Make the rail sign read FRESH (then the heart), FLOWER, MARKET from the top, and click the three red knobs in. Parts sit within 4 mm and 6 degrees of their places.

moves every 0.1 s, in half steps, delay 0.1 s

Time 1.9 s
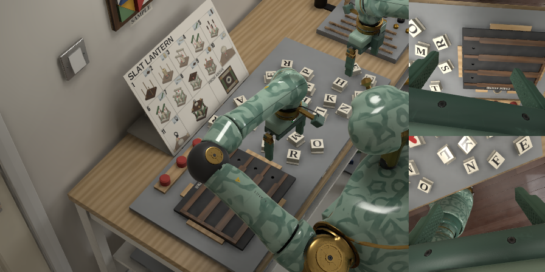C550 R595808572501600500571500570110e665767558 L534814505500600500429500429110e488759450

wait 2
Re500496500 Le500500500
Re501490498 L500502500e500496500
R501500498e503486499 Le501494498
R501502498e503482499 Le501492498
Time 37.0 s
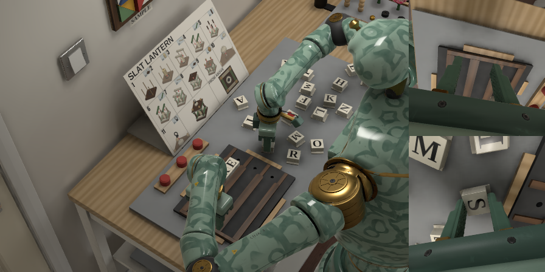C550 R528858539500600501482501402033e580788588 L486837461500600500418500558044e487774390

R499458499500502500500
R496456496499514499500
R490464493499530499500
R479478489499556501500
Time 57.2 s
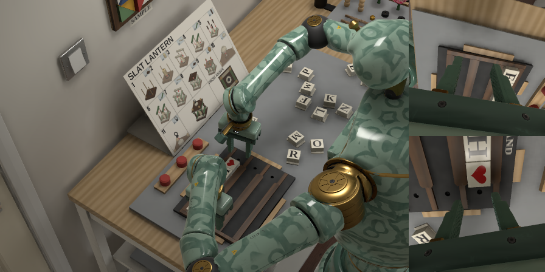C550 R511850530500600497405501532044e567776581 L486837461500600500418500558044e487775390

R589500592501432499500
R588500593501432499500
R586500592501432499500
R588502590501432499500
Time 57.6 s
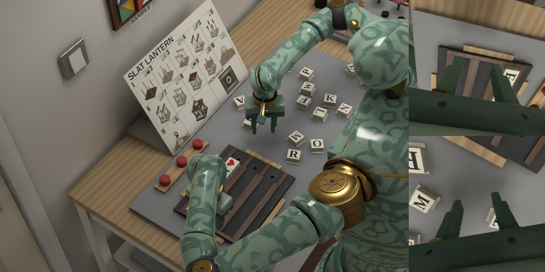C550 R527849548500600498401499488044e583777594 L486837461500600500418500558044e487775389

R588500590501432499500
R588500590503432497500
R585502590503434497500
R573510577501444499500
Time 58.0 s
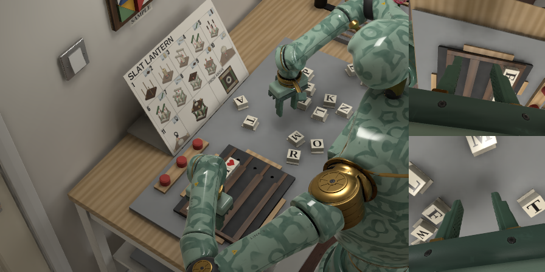C550 R546849568500600499420499441044e608777603 L486837461500600500418500558044e487775389

R558516561501456499500
R536514538501470499500
R518508519501484499500
R508504506
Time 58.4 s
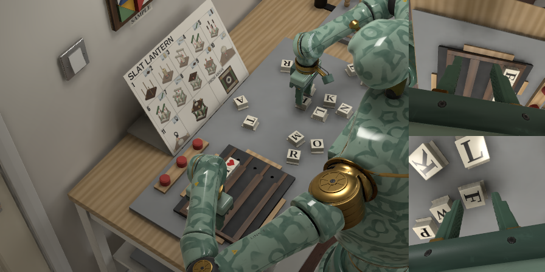C550 R558852581500600500444500417044e625778605 L486837461500600500418500558044e487775390

R503502503
hold
hold
R499512499500500503500
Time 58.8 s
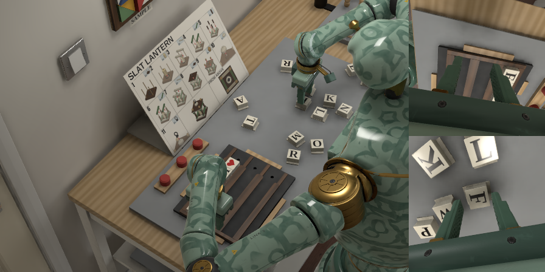C550 R559853583501600500446501416044e626778605 L486837461500600500418500558044e487775390

R497524500
R499524501
R500516500500498500500
hold
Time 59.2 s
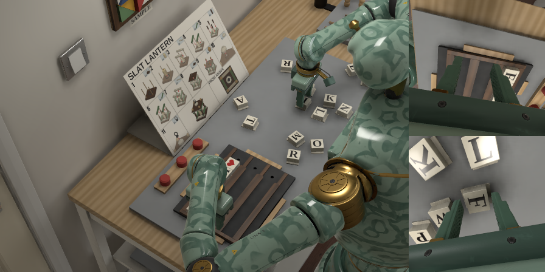C550 R559857583499600500446500416044e625780604 L486837461500600500418500558044e487775390

R500502497500500500500
R500500500500500500460
R500500500500500500460
R500498500500500500460
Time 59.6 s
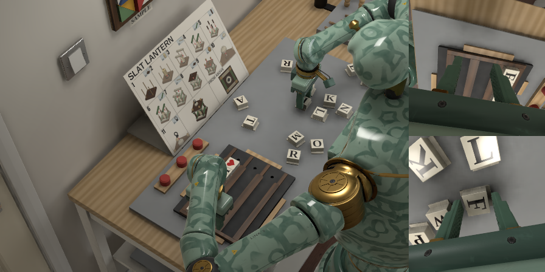C550 R559858582500600500447500415040e625780604 L486837461500600500418500558044e487775390

hold
hold
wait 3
R501480499
R500460497500502500500
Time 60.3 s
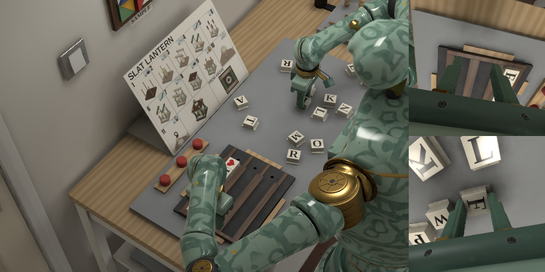C550 R559856582500600500447500415033e625780604 L486837461500600500418500558044e487775390

R493456487500510500500
R484464471500522500500
R468478448500538500500
R456490429500552500500e425494496
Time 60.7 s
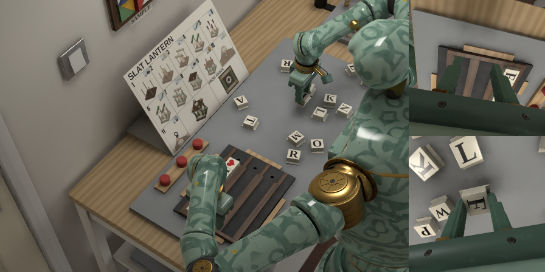C550 R556849578499600500437500422033e623777605 L486837461500600500418500558044e487775390

R446496416497562500500
R443498410499568501500
R442500409499570501500
R442500409499570501500
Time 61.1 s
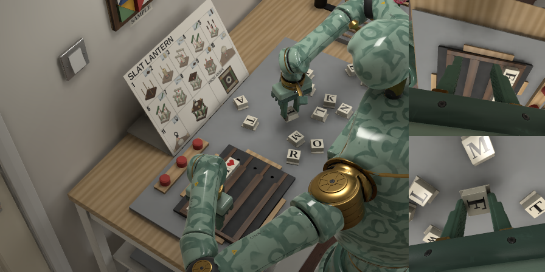C550 R544848560500600500408500460033e605776603 L486837461500600500418500558044e487775390

R442498409499570501500
R442498406499570501500
R442498406499570501500
R443500411499568501500
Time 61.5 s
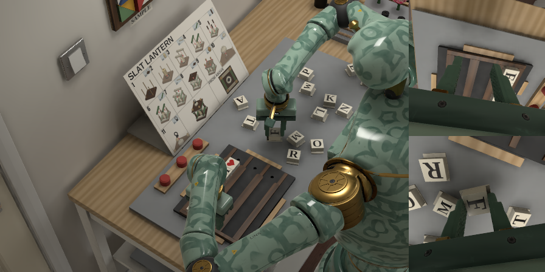C550 R532848539500600499401501512033e583776593 L486837461500600500418500558044e487775390

R449498419499562501500
R457500431499552501500
R470512454499536501500
R484524474499522501500
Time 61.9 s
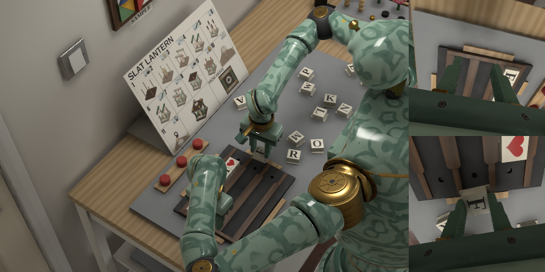C550 R521849522501600499414501552033e566774580 L486837461500600500418500558044e487775390

R493522490
R499512499500502500500
hold
hold
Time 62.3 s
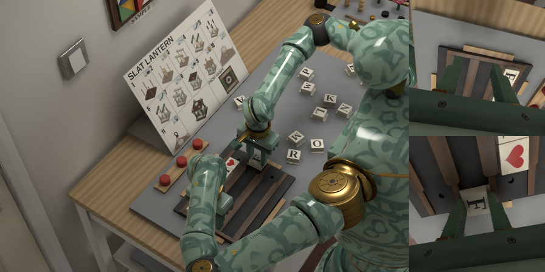C550 R520853520501600498418502558033e564777576 L486837461500600500418500558044e487775390

hold
R501506501
R501512501501500499500
R501512499
R499508496
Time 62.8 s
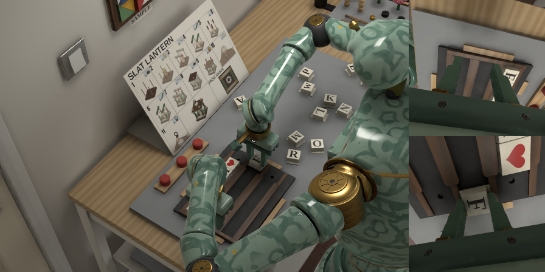C550 R520855521501600499418502558033e563778576 L486837461500600500418500558044e487775390

R491504484
R481500471
R473500460
R469500458
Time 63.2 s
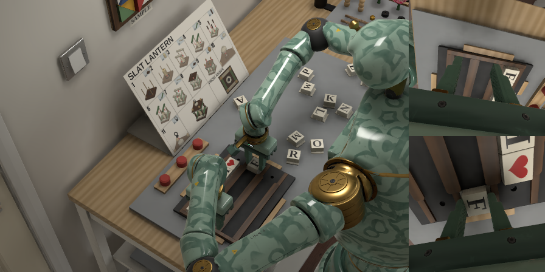C550 R518855517502600499418502557033e561779572 L486837461500600500418500558044e487775390

R477500470
R489498483501500501511
R496498493
hold
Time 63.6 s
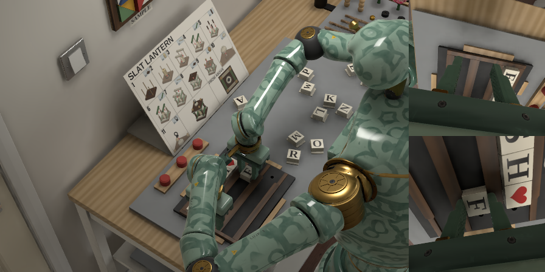C550 R513855510502600500418502558041e557779565 L486837461500600500418500558044e487775390

hold
hold
hold
R500486500
R506472503
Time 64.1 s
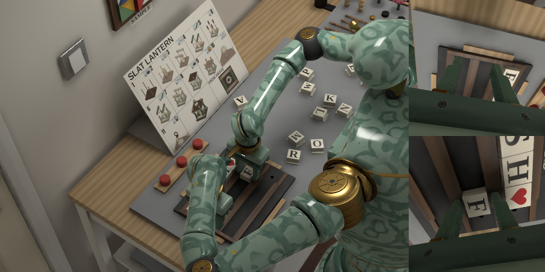C550 R513855510501600500418501558044e556779565 L486837461500600500418500558044e487775390

R521470519500498500500
R540480539500496500500
R562490563500496500500
R580496579499496499500
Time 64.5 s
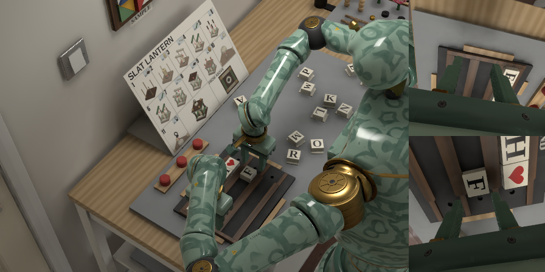C550 R519850516501600500417501556044e559775571 L486837461500600500418500558044e487775390

R587500583499494499500
R586500586500494500500
R586500586501494499500
R588500585500494497500
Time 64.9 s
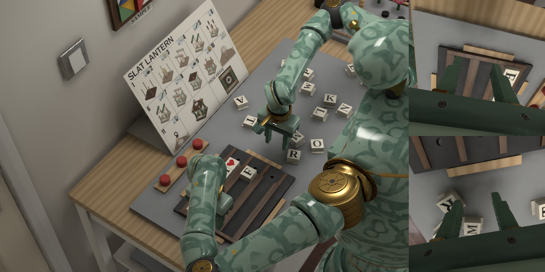C550 R537850535500600499415500553044e576773589 L486837461500600500418500558044e487775390

R587500583500494497500
R586502586501494499500
R586502586501496499500
R585502582501496499500
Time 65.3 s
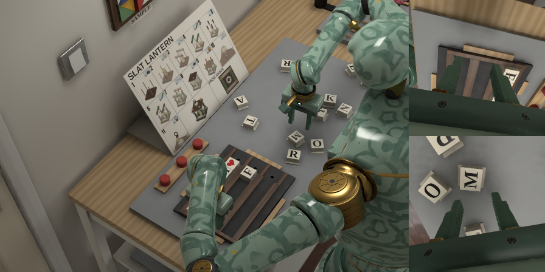C550 R557850556500600499413500549044e608772604 L486837461500600500418500558044e487775389

R574510570501494499500
R559518557
R537516537
R521510519500498500500
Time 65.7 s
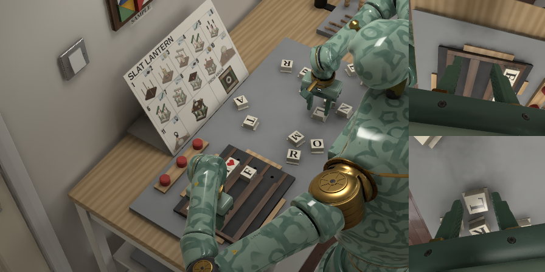C550 R569852568500600500412500547044e625772605 L486837461500600500418500558044e487775389

hold
hold
hold
R500510503501502499500
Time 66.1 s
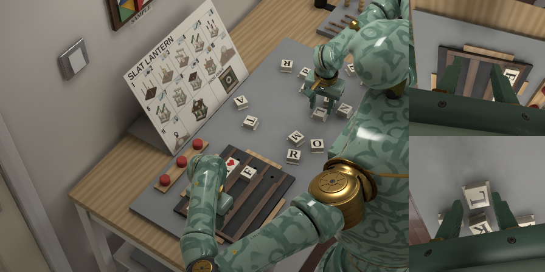C550 R570853569500600500411500546044e629773605 L486837461500600500418500558044e487775390

R501522504
R500522503
R500514500
R500506500
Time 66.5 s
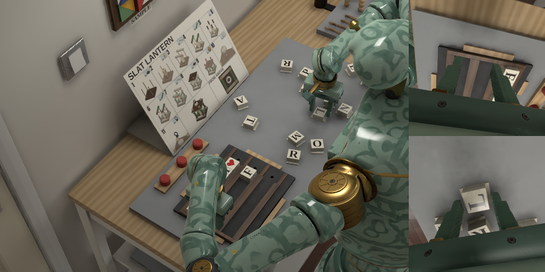C550 R570857570500600500411500546044e628774605 L486837461500600500418500558044e487775390

hold
hold
R501500499500500500460
R501500499500500500460
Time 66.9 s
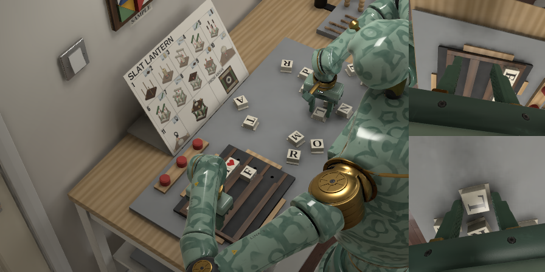C550 R570857570500600500411500546040e628775605 L486837461500600500418500558044e487775390

R500500500500500500490
R500498500500500500490
R500498500500500500490
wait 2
R501480499
R500460497500498500500
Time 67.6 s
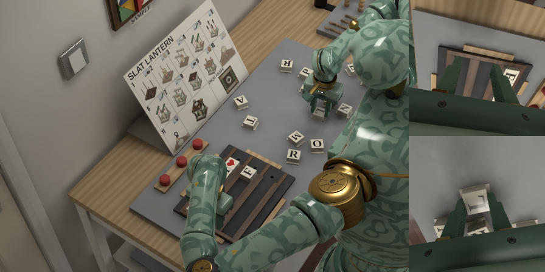C550 R570857570501600500411500546033e628774605 L486837461500600500418500558044e487775390

R493456493500486500500
R484464483501470499500
R468478469500448497500
R456490459499428499500
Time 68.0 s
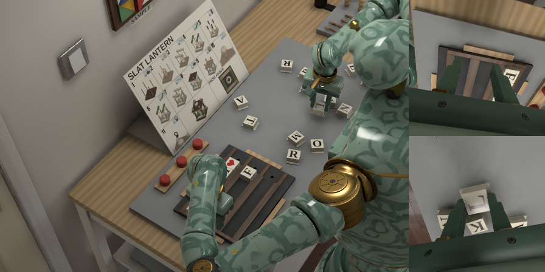C550 R569849568500600501407500536033e627771606 L486837461500600500418500558044e487775390

R448496450500412500500
R444498446500406500500
R444500446500404500500
R444500446499402499500
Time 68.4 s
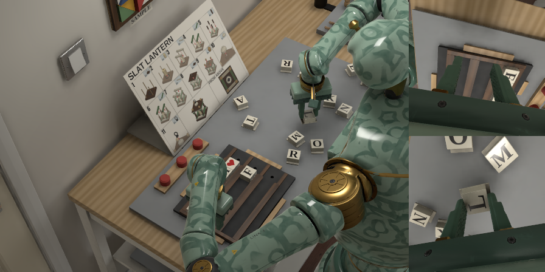C550 R558848558501600501403501474033e610773604 L486837461500600500418500558044e487775390

R445500445499402499500
R442498444499404501500
R442498444499404501500
R444498446500402500500
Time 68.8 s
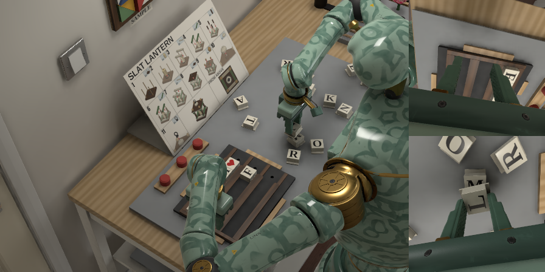C550 R545848546501600500446501416033e592776599 L486837461500600500418500558044e487775390

R445500445500402500500
R444500446497402500500
R444500446497404500500
R445498447499406501500
